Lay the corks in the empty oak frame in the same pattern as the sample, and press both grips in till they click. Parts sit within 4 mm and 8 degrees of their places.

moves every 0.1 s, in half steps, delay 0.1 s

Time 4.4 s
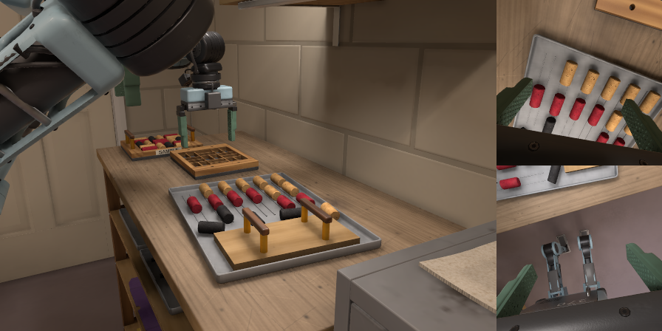C517 R454522410500600499540500408110e479491342 L477560488500600500586500551110e410500526

L510512487
hold
hold
L500498500
hold
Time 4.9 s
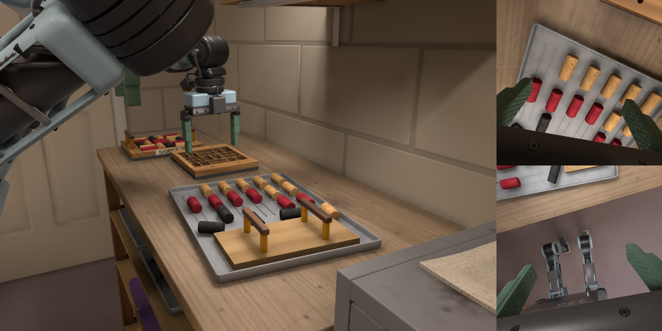C517 R454522410500600499540500408110e479491342 L478561487500600500585500553110e411501525

hold
hold
L500498500
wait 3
B501501495
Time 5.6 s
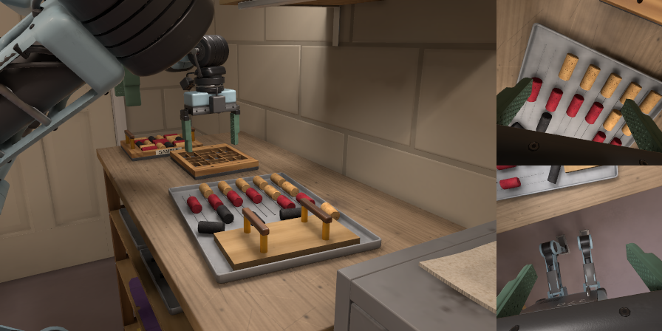C517 R454522410500600499540500408110e478491341 L478561487500600500585500553110e411501525

B503502483
B505504467
B507505451
B509507440
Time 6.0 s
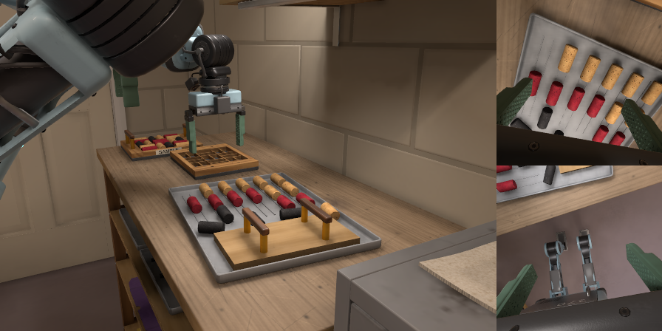C517 R455522405500600499534500406110e473491333 L484561480500600500588500547110e423501522

B510507434
B511508432
B510507434
B509506442
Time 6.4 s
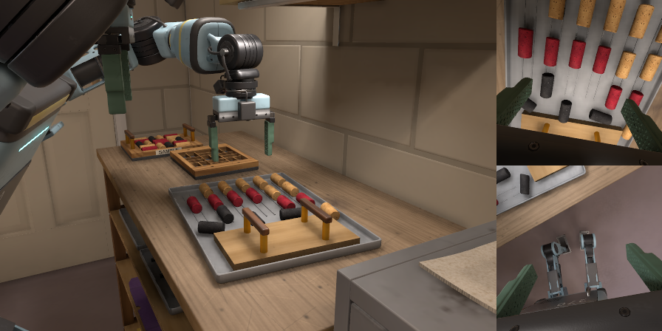C517 R456522394500600500517500401110e464491321 L498561462500600500595500531110e442501515

B507505454
B505504469
L500500500 B502502485
hold
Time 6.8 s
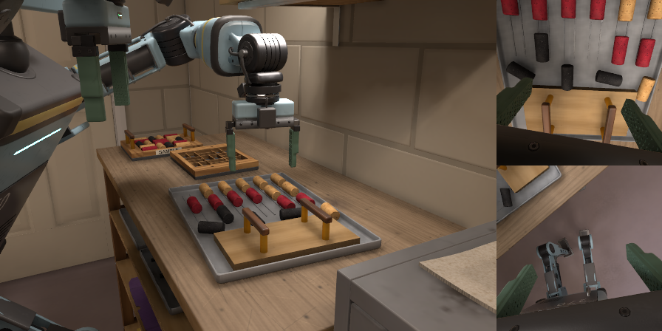C517 R456522383500600500502500400110e452491310 L507561445500600500599500516110e460501505

hold
hold
hold
hold
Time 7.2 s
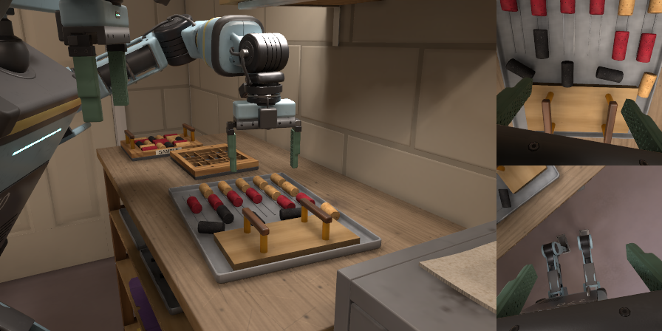C517 R456522383500600500502500400110e452491310 L507561444500600500599500516110e460501505

E503503
E507507
E508507
hold
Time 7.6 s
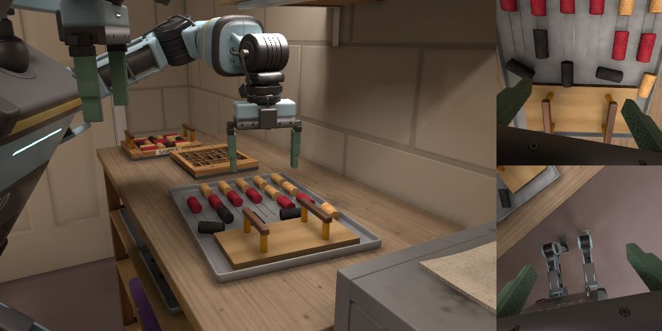C517 R456522383500600500502500400110e452491310 L507561444500600500599500516110e460501505

hold
hold
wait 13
R500502496 L502502500500500500460
R505508480 L508508500500500500460
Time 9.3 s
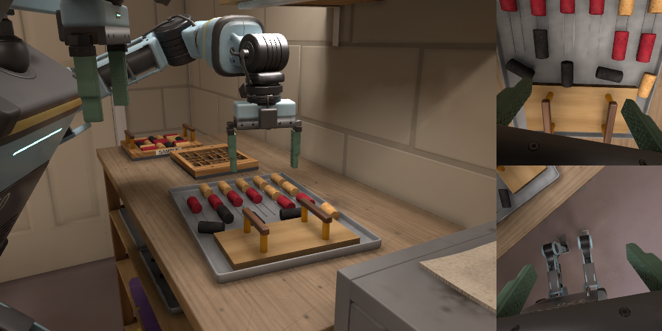C517 R456522383500600500502500400110e452492310 L507561444500600500599500516109e460501505

R512516459 L516514501500500500460
R520528435 L520518501500500500472
R525536415e468548428 L520520501
R528540403e456552421 L518520501
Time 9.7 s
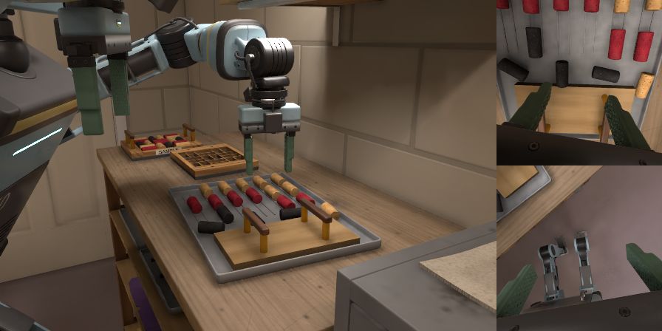C517 R459527372499600500502500400110e448499299 L511564445500600500599500516059e462503503

R528540399e452556425 L518518501
R528540399e448556431 L520518501
R528540401 L520520503
R528540401 L520518503
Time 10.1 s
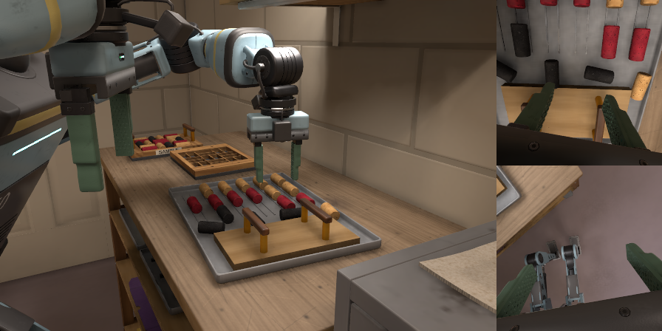C517 R465536351499600500502500400110e437512284 L515568445500600500599500516059e464506502

R528540401 L520518503
R525536411 L518518501
R522530427 L516516501
R517522447 L510510501
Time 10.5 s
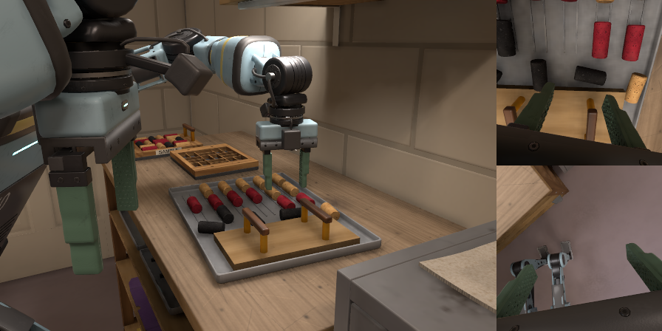C517 R470544331499600500502500400110e426521275 L519572445500600500599500516059e465509500

R510514467
R505506484
hold
R500500500
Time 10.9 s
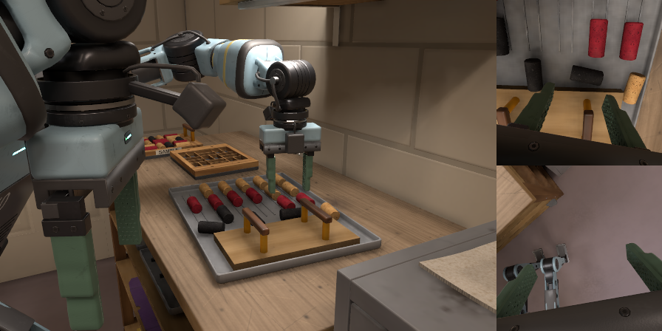C517 R472547324499600500502500400110e423523274 L520573445500600500599500516059e465509499

hold
E502502
E518518
E548545
E580575
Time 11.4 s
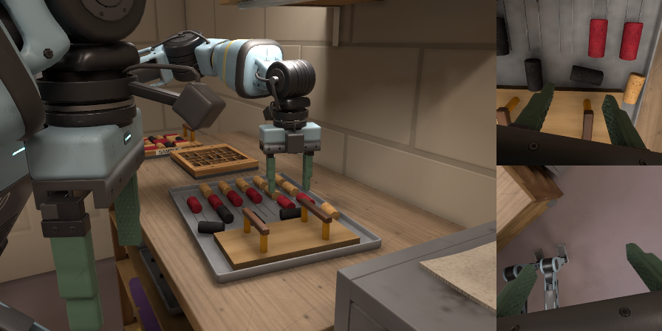C517 R472547324499600500502500400110e423523274 L520573445500600500599500516059e465509499

E600595
E601596
E582578
E550547
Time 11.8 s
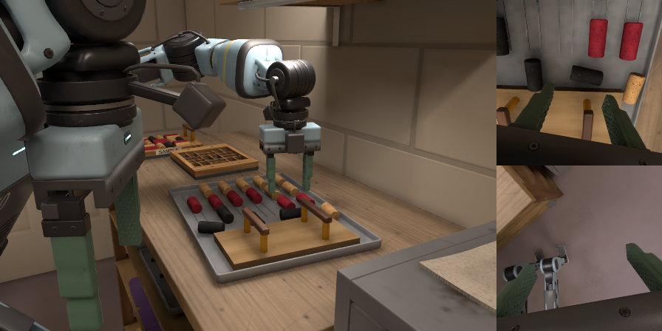C517 R472547324499600500502500400110e423523274 L520573446500600500599500516059e465509499

hold
hold
hold
hold
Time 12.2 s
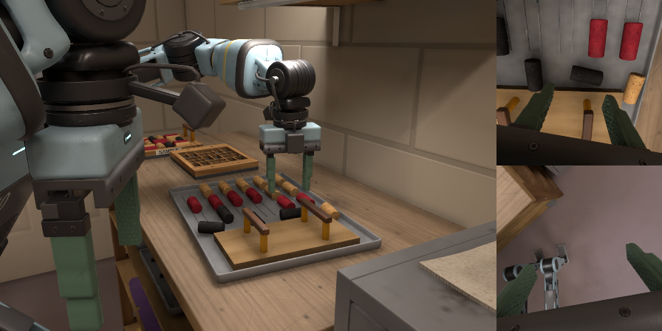C517 R472547324499600500502500400110e423523274 L520573446500600500599500516059e465509499

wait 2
L504516505
L510532510
L511544513500498500500
L509546509
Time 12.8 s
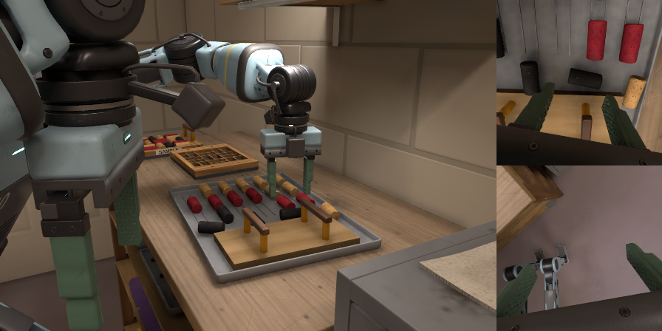C517 R472547324499600500502500400110e423523274 L521576447500600500599500516059e466511500

L504540505
L502530501
L500514500
hold
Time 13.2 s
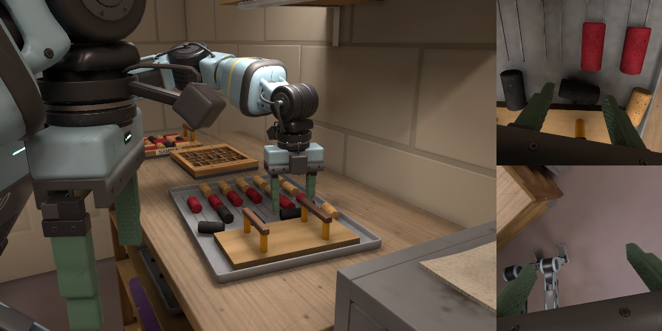C517 R472547324499600500502500400110e423523274 L522584448500600500599500517059e467516500

L500500500
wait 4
L498502499
hold
hold
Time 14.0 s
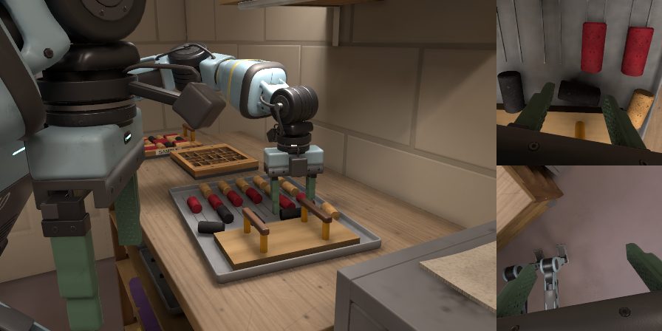C517 R472547324499600500502500400110e423523274 L522585448500600500599500517059e467516500

hold
L502500501500500500484
hold
L500500500
hold
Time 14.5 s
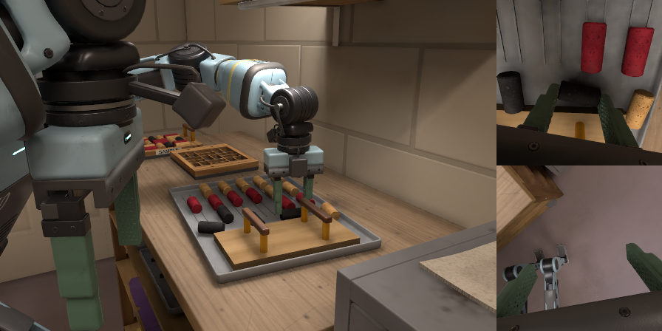C517 R472547324499600500502500400110e423523274 L522585448500600500599500517048e467516500

L500488500
L499470502
L493452513
L483440534500498500500e477462535
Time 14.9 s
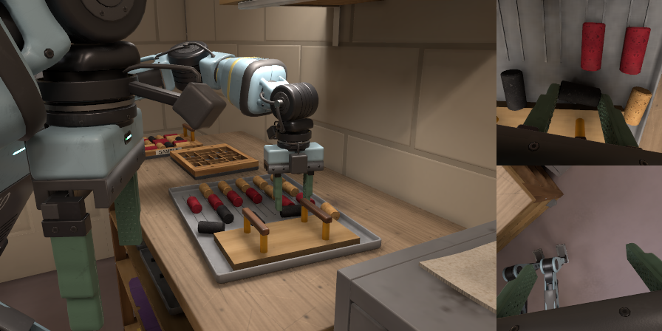C517 R472547324499600500502500400110e423523274 L522581448500600500599500517048e466513501

Re496494499 L471444561500494500500e468458556
L462460581500492500500
L456478592500490500500
L455492593500490500500
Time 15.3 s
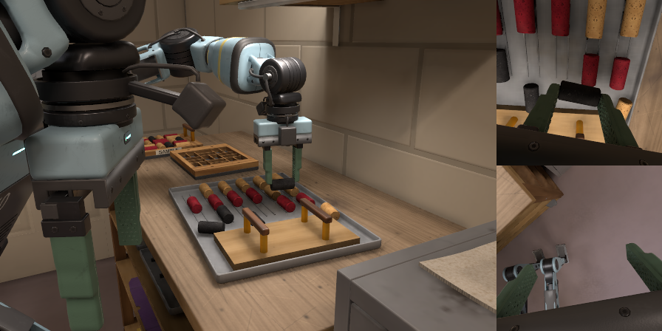C517 R472546324499600500502500400110e423522274 L516571460501600500598499521048e460507512

L454498592500490503500
L453500594500490503500
L453500594502490501500
L454500595500490500500e432524574
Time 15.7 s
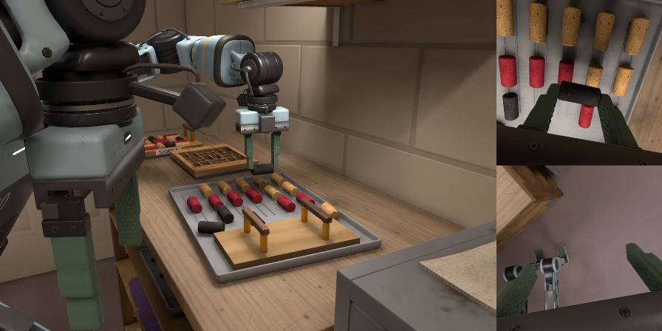C517 R472547324499600500502500400110e423522274 L505570483500600500596500529048e444509534

L454498595500490500500
L454500595502490501500e433534560
L454500595502490501500e429536555
L454502595502490501500e429534548
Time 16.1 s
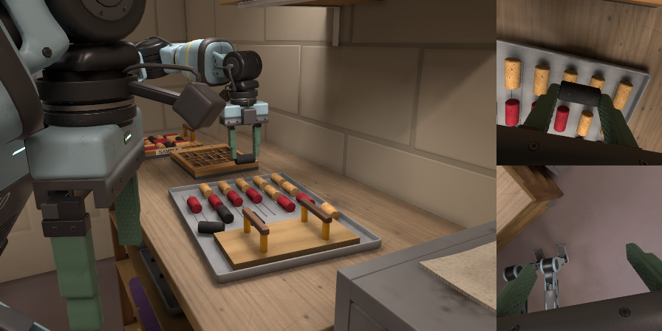C517 R472547324499600500502500400110e423522274 L496570501501600500594500535048e433514545

L454500595500490500500
L454502592500490500500
L460504584500490500500
L465506573502492501500
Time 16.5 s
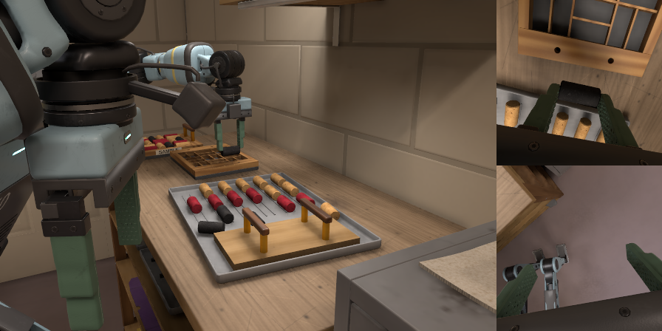C517 R472547324499600500502500400110e423522274 L485570523501600500590500543048e413523556

L474508557
L482510539
L490508520
L495504507
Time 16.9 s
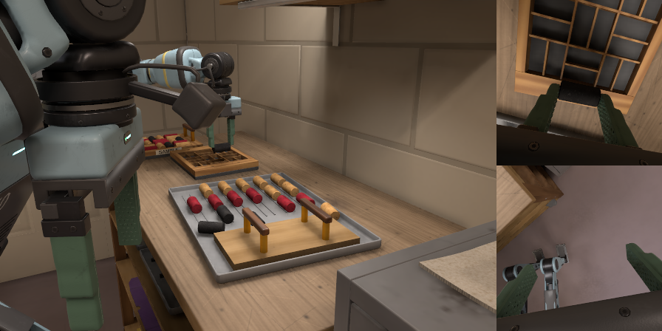C517 R472547324499600500502500400110e423522274 L479572534500600500589500545048e406526558

hold
hold
hold
L501514498
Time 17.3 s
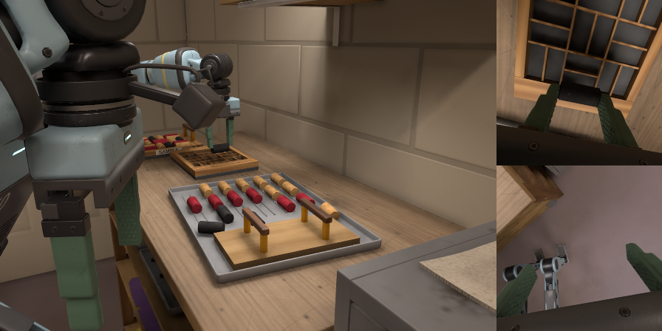C517 R472547324499600500502500400110e423522274 L479573535500600500589500545048e406526558

L501530498
L501538498500502500500
L500536500
L500532500
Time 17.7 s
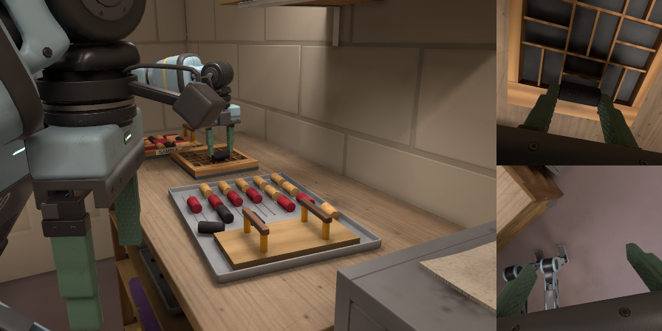C517 R472547324499600500502500400110e423522274 L479580534500600501590500545048e406527558

L500528500
hold
L500504500
hold
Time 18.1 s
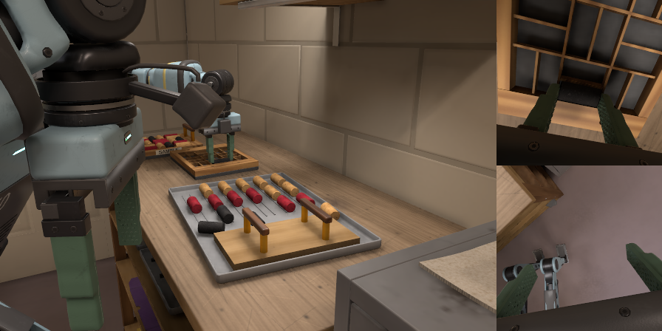C517 R472547324499600500502500400110e423522274 L479583534500600500590500545048e406528558

hold
L500500500500500500512
hold
hold
hold
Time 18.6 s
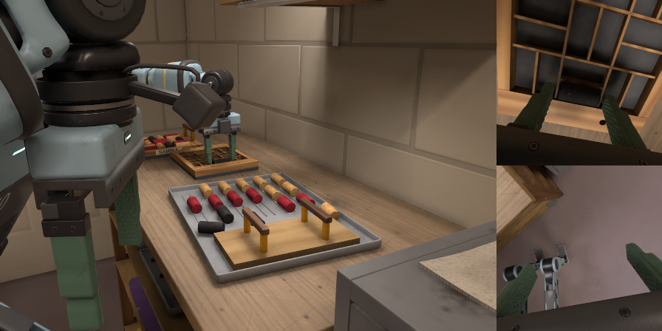C517 R472547324499600500502500400110e423522274 L479583534500600500590500545060e406528558

L500490497
L500470493
L500462483500508500500
L497468470500522500500
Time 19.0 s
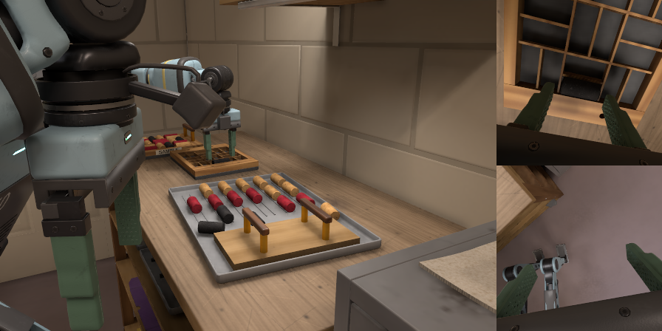C517 R472547324499600500502500400110e423522274 L479578533500600500590500543060e406527558

L496478465500532500500
L496486465500536500500
L496492465499538502500
L497494463499538502500
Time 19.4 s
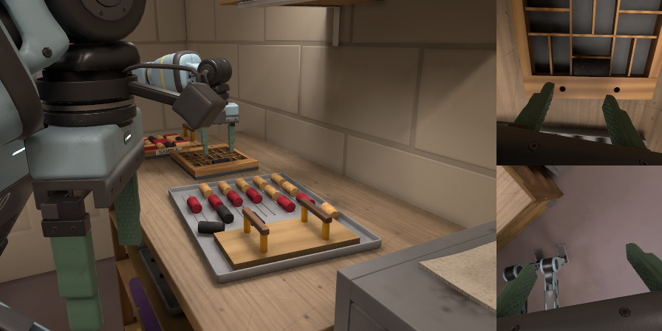C517 R472547324499600500502500400110e423522274 L478575526500600500598499521060e408526558

L496496465500538500500
L496496465500538500500
L497496463500536500500
L495498462500536500500
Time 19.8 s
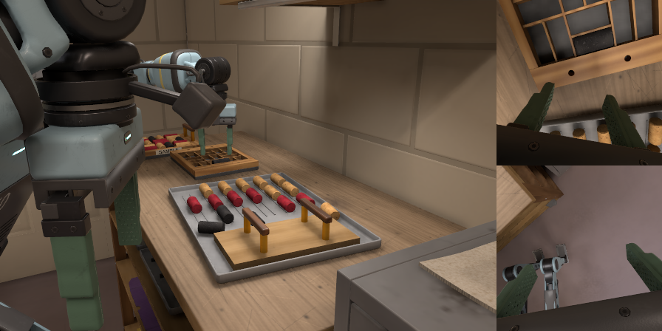C517 R472547324499600500502500400110e423522274 L477574517500600500599500490060e412525556

L494500464500538500500
L496500465500538500500e515488493
L497500463498536499500
L497498463497536500500
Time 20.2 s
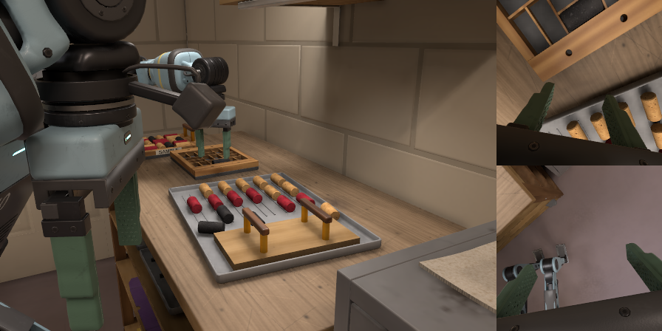C517 R472547324499600500502500400110e423522274 L476574509501600500593500462060e415523555

L496500465499538502500
L496502465500538500500
L497502463500536500500
L497500463500536500500
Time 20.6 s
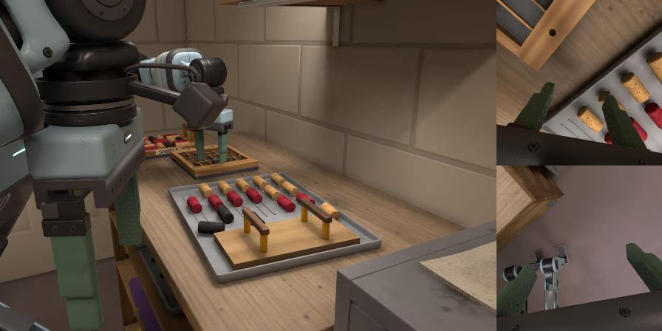C517 R472547324499600500502500400110e423522274 L476574503500600500580500441060e418523554

L494500464500536500500
L494500464500536500500
L497502463500538500500e524488487
L497502463498538499500e521488488
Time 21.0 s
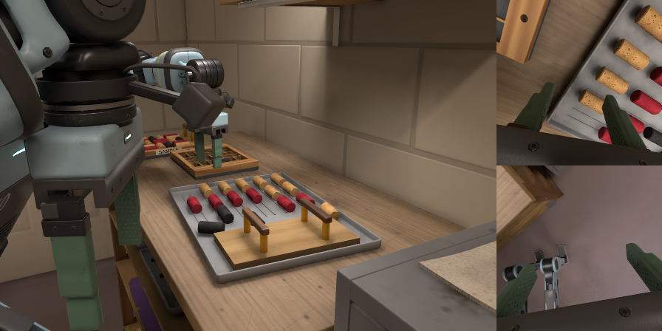C517 R472547324499600500502500400110e423522274 L475574495500600500561500421060e422522552

L497504466498534499500
L495506469500528500500
L497506470500522500500
L497508473500512500500
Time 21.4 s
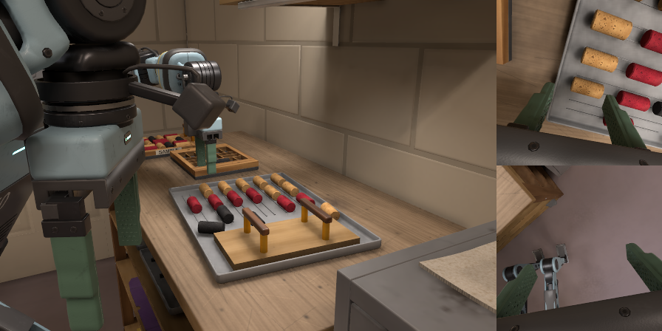C517 R472547324499600500502500400110e423522274 L474575487500600500539500408060e428520549

L497508480500506500500
hold
hold
L500500500
hold
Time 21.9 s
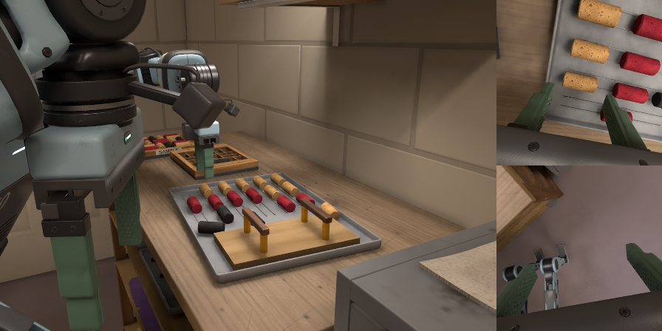C517 R472547324499600500502500400110e423522274 L473576484500600500536500407060e430520548

L500506500
L500518500
L500528500500502500500
L500534500500504500500
L500532500
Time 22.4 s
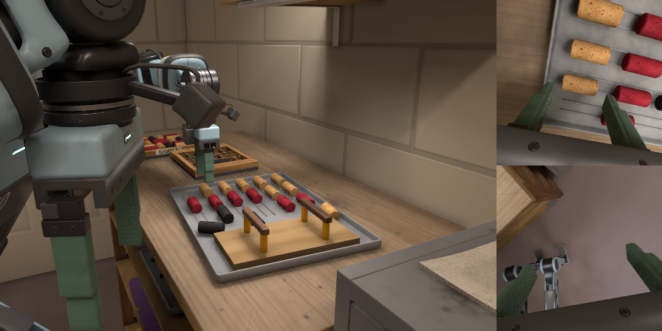C517 R472547324499600500502500400110e423522274 L474580484500600500535500407060e431522548

L500524500
L500516500
hold
hold
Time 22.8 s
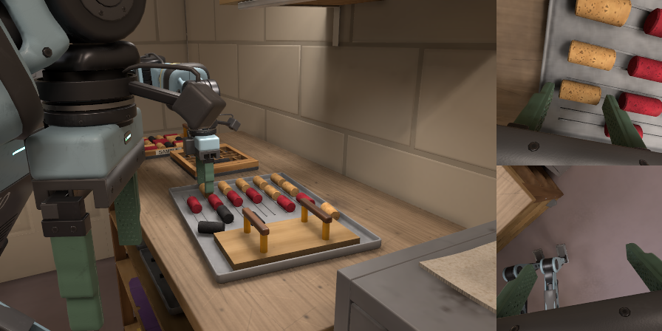C517 R472547324499600500502500400110e423522274 L474585484500600500535500406060e431523548

hold
L500500500500500500484
hold
hold
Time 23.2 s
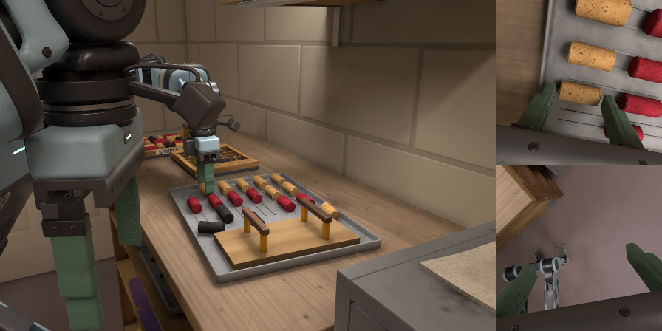C517 R472547324499600500502500400110e423522274 L474585484500600500535500406048e431523548

hold
L500488500e497490500
L499468502e496482499
L501454513500494500500e488484503
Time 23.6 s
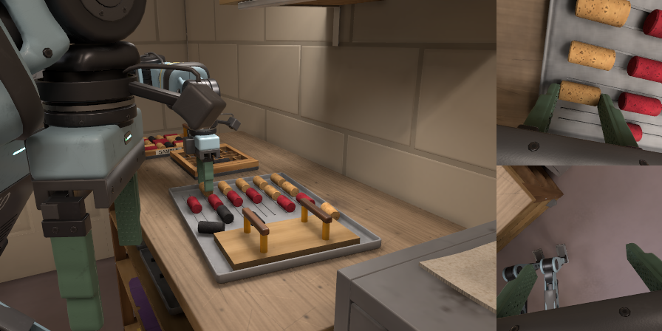C517 R472547324499600500502500400110e423522274 L474582484500600500535500406048e430522548

L503454530500482500500e473486513
L504464540500470500500
L503476541500464500500
L503486541500462500500
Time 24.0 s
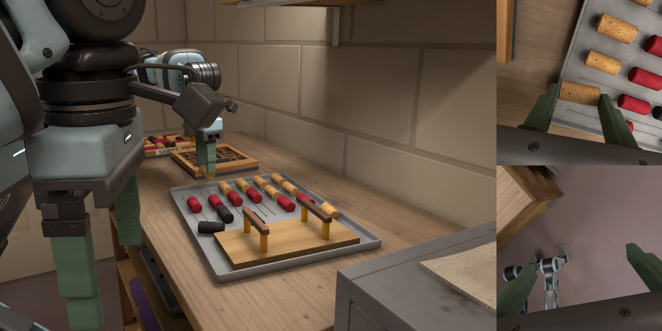C517 R472547324499600500502500400110e423522274 L474575490500600500549500413048e426520550

L503490541502462501500
L503494541502462501500
L503496541500464500500
L503498541500462500500
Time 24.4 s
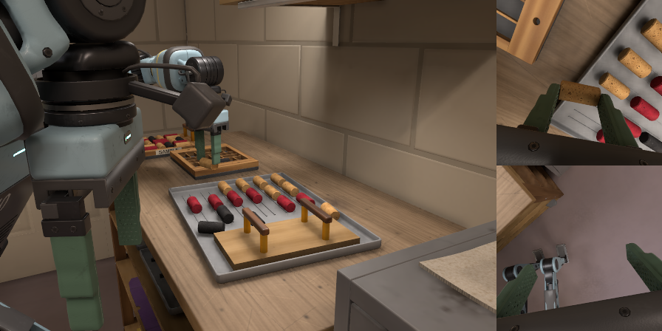C517 R472547324499600500502500400110e423522274 L475573500500600500574500433048e419522554

L504498542500462500500
L504498542500462500500
L503500541500462500500
L501500543500462500500
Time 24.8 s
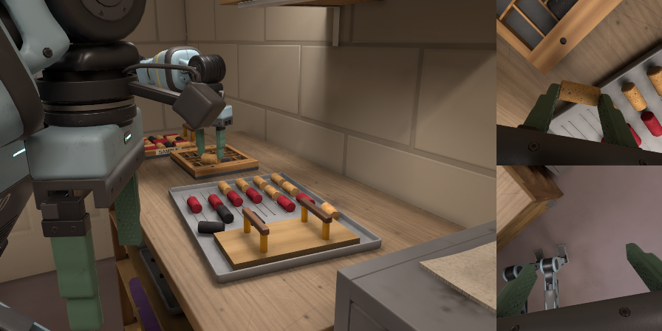C517 R472547324499600500502500400110e423522274 L475572508500600500589500454048e415524555

L501500543502462501500
L503500541502462501500e481502506
L503500541500462500500e479498505
L504500542501462498500e481504506
